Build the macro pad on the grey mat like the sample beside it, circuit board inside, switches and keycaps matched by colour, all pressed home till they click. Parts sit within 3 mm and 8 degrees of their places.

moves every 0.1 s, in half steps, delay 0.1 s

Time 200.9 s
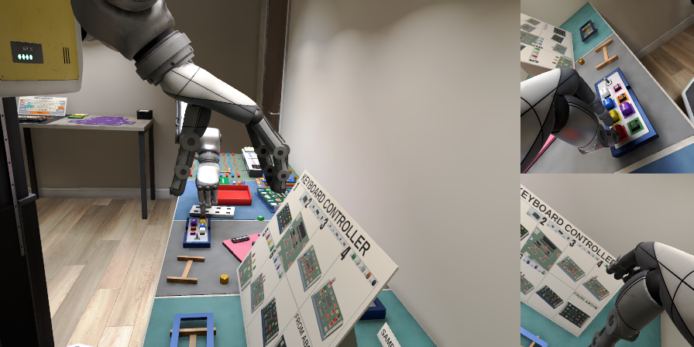C516 R491531358505600501598495521104t509490633i525612635m507613635r489613631e398452304 L460604505500600498481502598000t517460635i517438636m507453580r489456571e421501590

Lt501495500i501506500
Lt501495498i501506498m500500499r500500499
L498502501t501491497i501510497m500500497r500500497
L498512501t501494498i501506498m500500496r500500497
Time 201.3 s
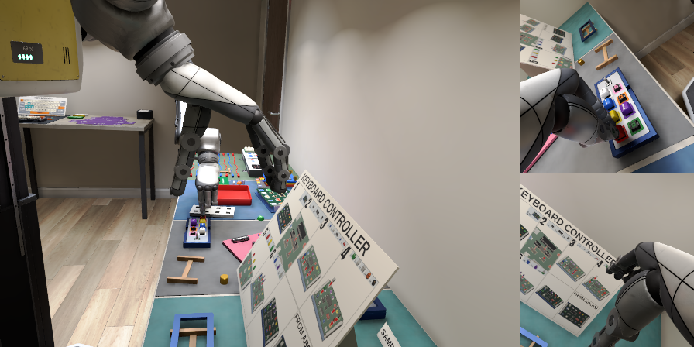C516 R492531358505600501598495521104t509490633i525612635m507613635r489613631e398452304 L460604505500600498481502598000t517456635i518443636m507453580r489456571e421502590

L497522499t500497499i500501500m500500499r500500499
L496524499m500500501r500500501
L496524501
L496524501t502485496i502510496m500500499r500500499
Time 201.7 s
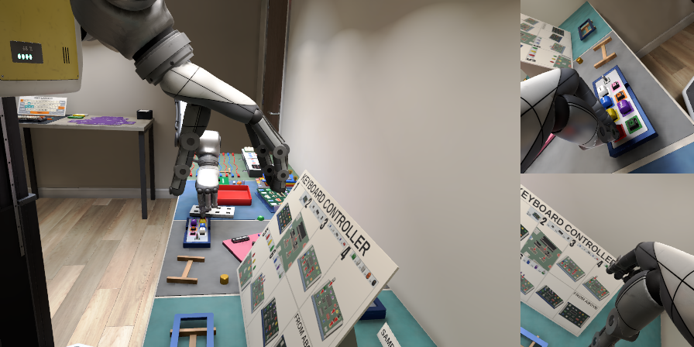C516 R491531358505600501598495521104t509490633i525612635m507613635r489613631e398452304 L460606504501600498481502598000t517458635i518445635m507453578r489456569e421503590

Lt502484496i502511496m500500497r500500497
Lt502483495i502512495m500500497
Lt502483495i502513495m500500497r500500497
L496522501t502484495m500500497
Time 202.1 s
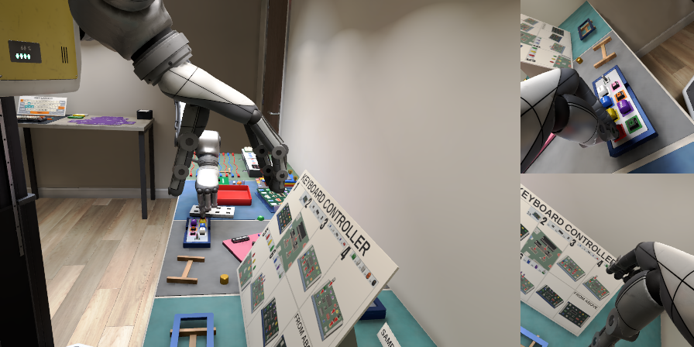C516 R491531358505600501598495521104t509490633i525612635m507613635r489613631e399453304 L460606504501600498481502598000t517456635i518445636m507453575r489456567e421503589

L496506501t501491497i501506498m500500499r500500499
L496488501t499504499i499494500m500500504r500500504
L496476501t498513499i498486500m499500506r500500506
L501466502500498500500t498513499i499486499m499500506
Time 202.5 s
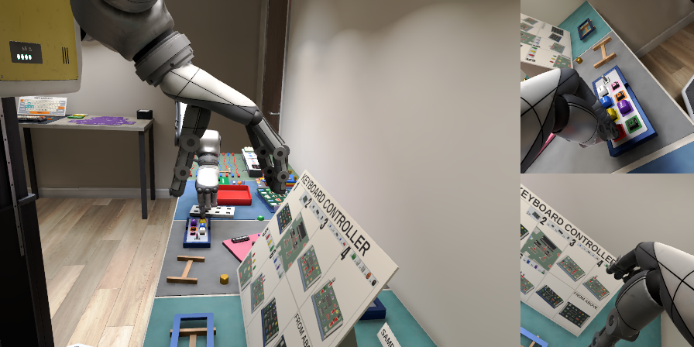C516 R492532358505600501598495521104t509490633i525612635m507613635r489613631e398453304 L460605505500600499481501598000t517457635i518442636m507453576r489456568e421502590

L520460510500488500500i499490500m500500502
L547456520498476501500m500500501
L581468534497460499500
L608486544497450499500
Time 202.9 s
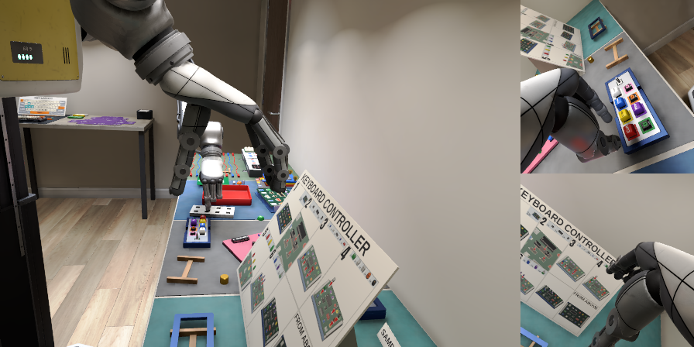C516 R491531358505600501598495521104t509490633i525612635m507613635r489613631e398452304 L464598507500600498473502596011t515469634i517430635m507453580r489456571e420498592

L619498551497444499500
L620502550499442496500
L612518549499444496500
L601534544499450496500
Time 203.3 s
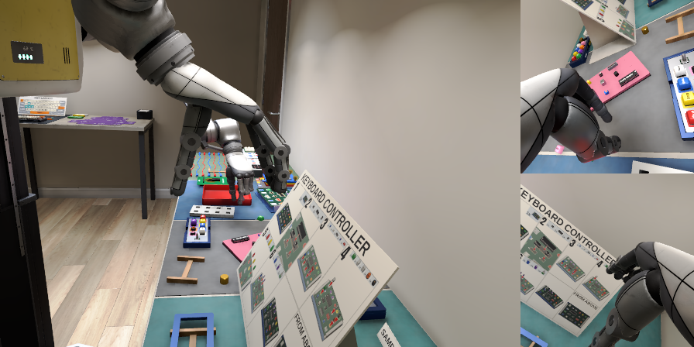C516 R492531358505600501598495521104t509490633i525612635m507613635r489613631e398452304 L488597516501600497439503580012t515469634i517429635m507453580r489456571e417504591

L574542532501462496500
L546540518501476496500
L520526508501488497500
hold
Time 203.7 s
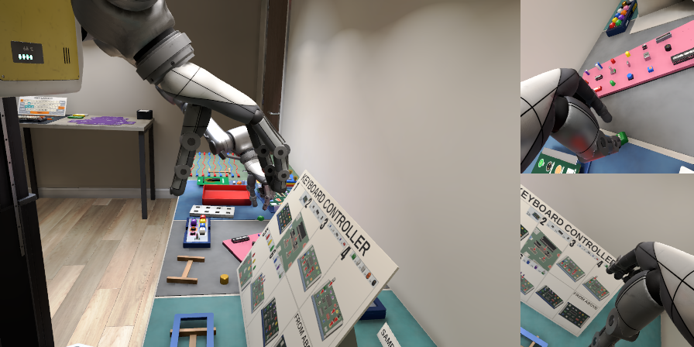C516 R492531358505600501598495521104t509490633i525612635m507613635r489613631e398452304 L504604523503600496420505560012t515469634i517429635m507453580r489456571e417517584

hold
hold
L496518501501502497500
L494536502501504497500
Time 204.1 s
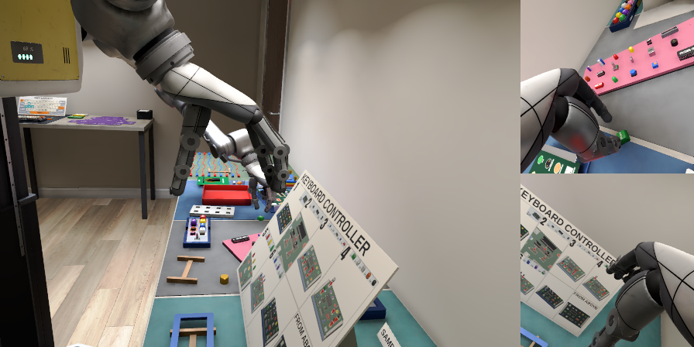C516 R491531358505600501598495521104t509490633i525612635m507613635r489613631e398452304 L505606523504600497419505559012t515469634i517429635m507453580r489456571e416519583

L494538502
L498526501
L497512499500500500500
L497504499
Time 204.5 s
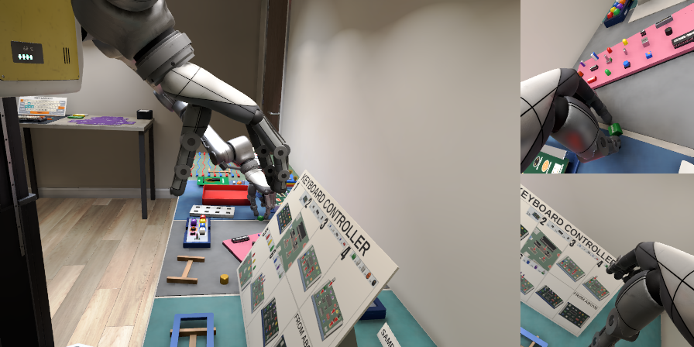C516 R492531358505600501598495521104t509490633i525612635m507613635r489613631e398452304 L505612523504600497420505560012t515469634i517429635m507453580r489456571e416523581

hold
hold
Lt500499501i500502500
Lt500496501i500505500
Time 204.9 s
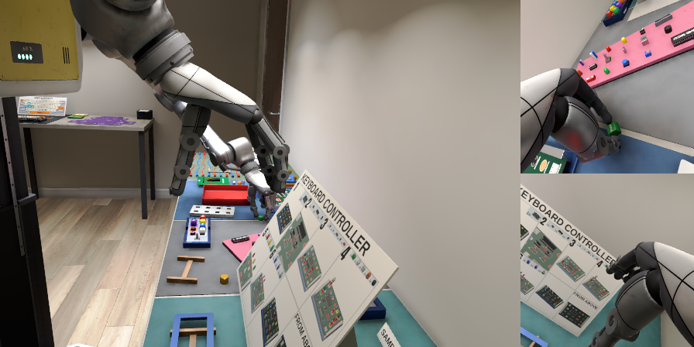C516 R491531358505600501598495521104t509490633i525612635m507613635r489613631e398452304 L505613523504600497420505560012t515469634i517429636m507453580r489456571e417523580

Li500505500
Lt501494500i500506500
Lt501492499i500505500
Lt501495499i501502500
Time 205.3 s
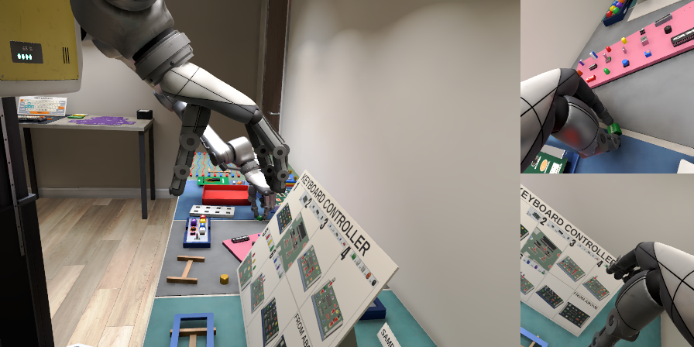C516 R491531358505600501598495521104t509490633i525612635m507613635r489613631e398452304 L505613523504600497420505560005t516466635i517436636m507453580r489456571e417523581

Lt501493498i501505498m500500498r500500498
Li501506498m500500496r500500497
L498500501t501493498r500500497
L498498501m500500497r500500497
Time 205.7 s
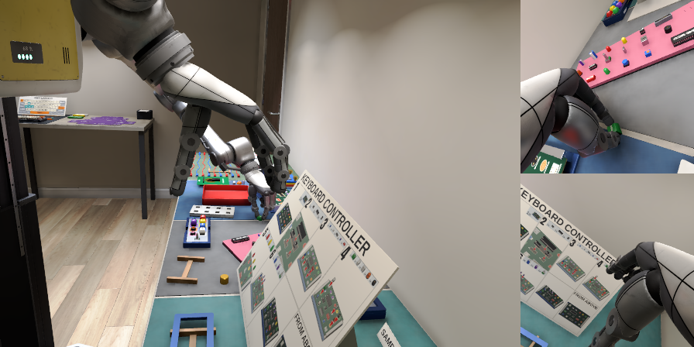C516 R491531358505600501598495521104t509490633i525612635m507613635r489613631e398452304 L505613523504600497420505560003t516464634i517437635m507453577r489456569e417523581

L498494501t501494499m500500497r500500497
L497486499m500500497r500499497
L497478499
L498470501
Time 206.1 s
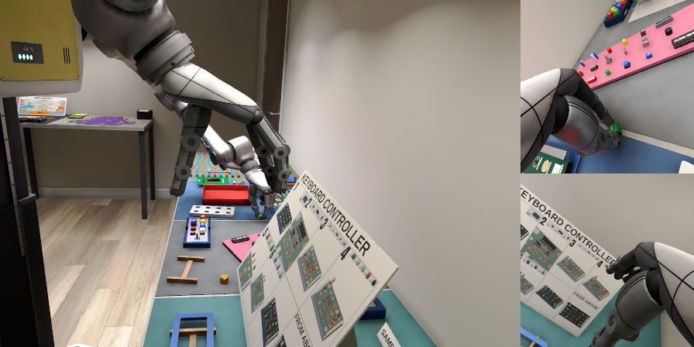C516 R492531358505600501598495521104t509490633i525612635m507613635r489613631e398452304 L505611523504600497420505560002t516464635i517437636m507452574r489455565e416522581

L496462499500502500500
L478450493500508500500
L456444483500518500500
L430448473498530501500
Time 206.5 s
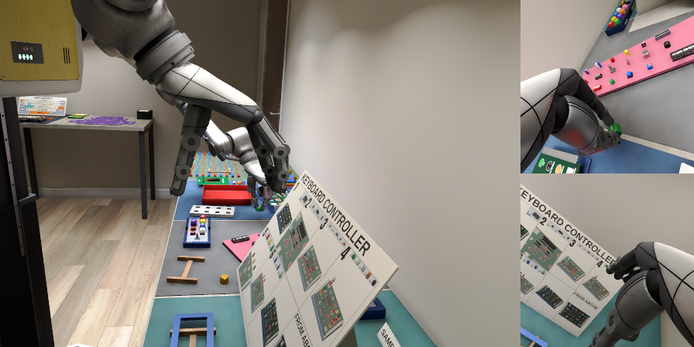C516 R492531358505600501598495521104t509490633i525612635m507613635r489613631e398452304 L502603523504600497423505563002t516463635i517437636m507452573r489455565e416517584

L410458465498538501500
L396474461500544500500
L391490459501546502500
L391500459499546503500
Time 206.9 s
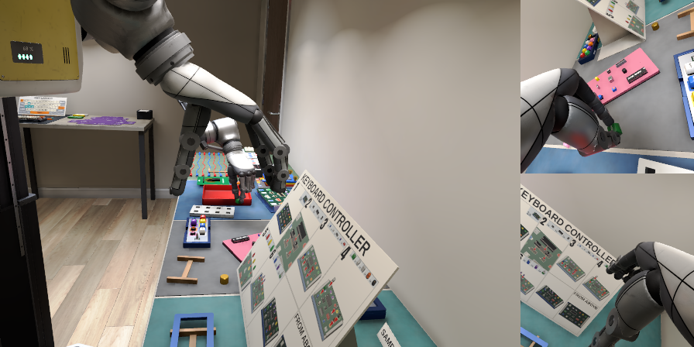C516 R491531358505600501598495521104t509490633i525612635m507613635r489613631e398452304 L484596516504600497442505582002t516463635i517437636m507452573r489455565e414505592

L390502457499546503500
L391504459499548503500
L396508461499546503500
L420516470499534503500
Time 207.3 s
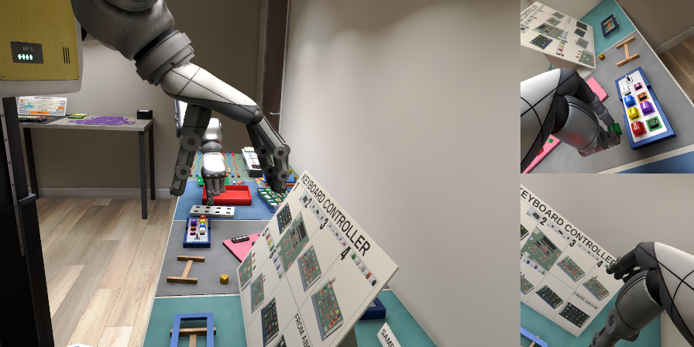C516 R491531358505600501598495521104t509490633i525612635m507613635r489613631e398452304 L462596508502600496472505596002t516463635i517437636m507452573r489455565e415498594

L446524478498522501500
L473520488500512500500
hold
hold
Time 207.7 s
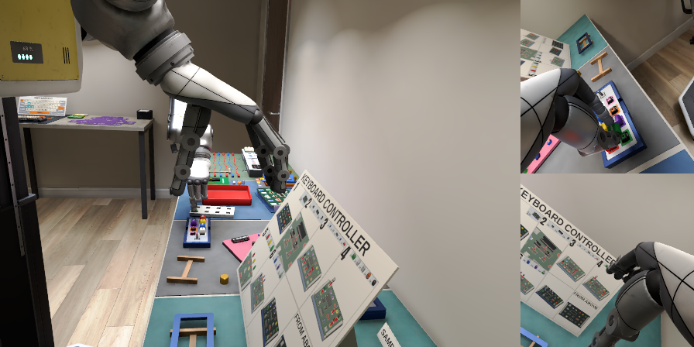C516 R491531358505600501598495521104t509490633i525612635m507613635r489613631e398452304 L453600504502600495485505599002t516463635i517437636m507452573r489455565e417499593

hold
L499516498501496502500
L499532498503492501500
L499534498
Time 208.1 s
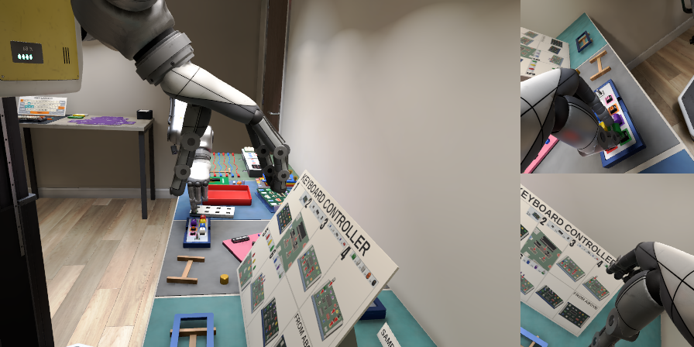C516 R491531358505600501598495521104t509490633i525612635m507613635r489613631e398452304 L453603504501600496483504599002t516463635i517437636m507452573r489455565e418500592

L499522498
L499510498
hold
hold
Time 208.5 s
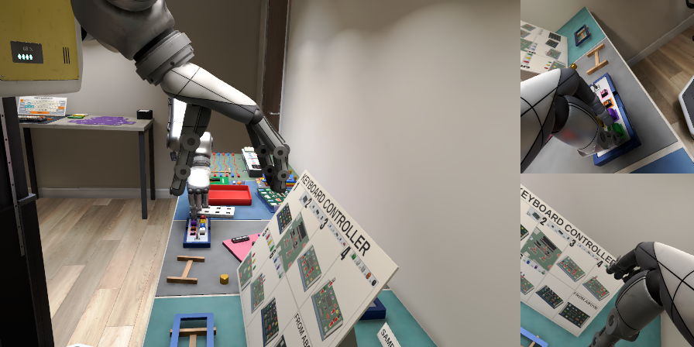C516 R491531358505600501598495521104t509490633i525612635m507613635r489613631e398452304 L453607503501600496482504598002t516464635i517437636m507452573r489455565e416505591

hold
L497498505t500497499i500503499
L498498507t500499500i500501500
L497496505t500501500i500499500
L499494503
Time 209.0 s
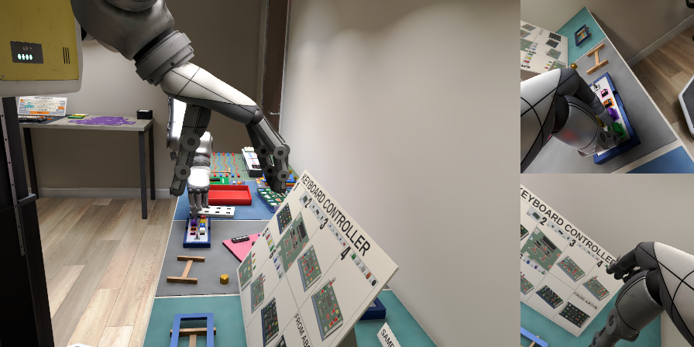C516 R491531358505600501598495521104t509490633i525612635m507613635r489613631e398452304 L453607504501600496482504598003t516463635i517436636m507452573r489455565e416504591

L498488501t500502500i500500499
L498484501t500502500i500500499
L496486501t499505500i499496500
Lt499503499m500500502r500501503
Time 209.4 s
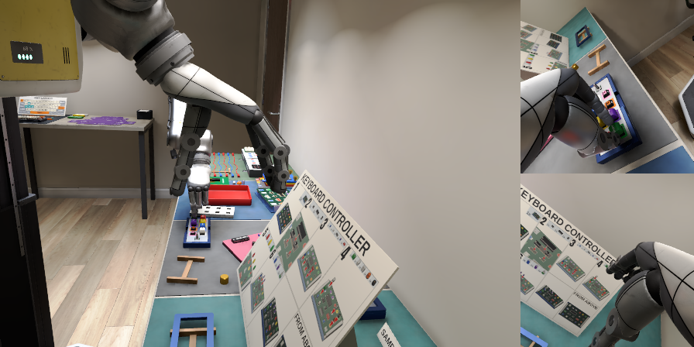C516 R491531358505600501598495521104t509490633i525612635m507613635r489613631e398452304 L453605504501600497482504598005t516465635i517435635m507452573r489455565e416503592

L497498499m500501504r500501505
Lm500501504r500501505
Lt500498500i500503500m500500505r500500504
L499498498502498499500t501496501i501506500r500500502
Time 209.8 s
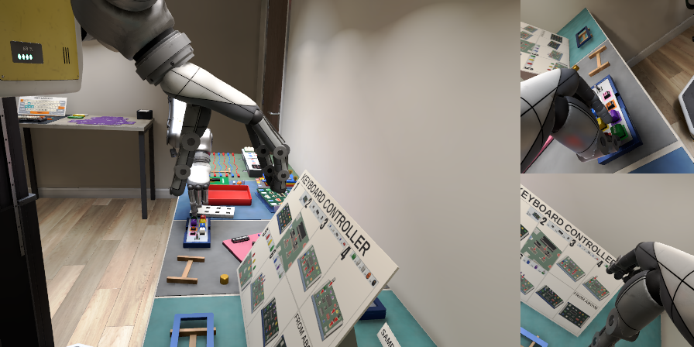C516 R491531358505600501598495521104t509490633i525612635m507613635r489613631e398452304 L453604504501600496482504598010t515468634i516431636m507453578r489456570e416502592

L499498496504498501500i501506500
Lt501495500i501506500
Lt501494500i500506500
L499500498t501494500i500506500
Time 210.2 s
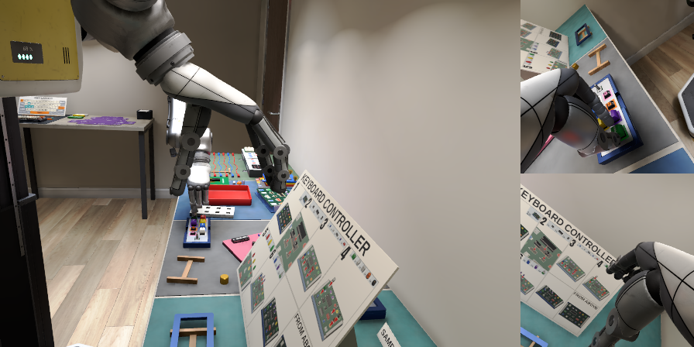C516 R491531358505600501598495521104t509490633i525612635m507613635r489613631e398452304 L453604504501600499481502598001t516463635i517438636m507453580r489456571e416503592

Lt501495500i501506500
L497500499t501495500
L497500499t500497499i500504499
L497510499t501493497i501508497m500500498r500500498
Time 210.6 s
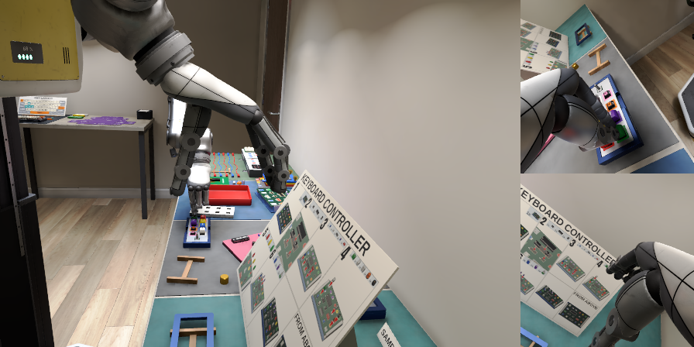C516 R492531358505600501598495521104t509490633i525612635m507613635r489613631e398452304 L453604504500600498481502598000t517458635i518444636m507453580r489456571e416504592

L498522501t500496498i501506498m500500496r500500497
L498526501t500494498i501507498r500500497
L497526503t501492498i502508498m500500497r500500497
L497526503t501490497i502509497m500500497r500500497
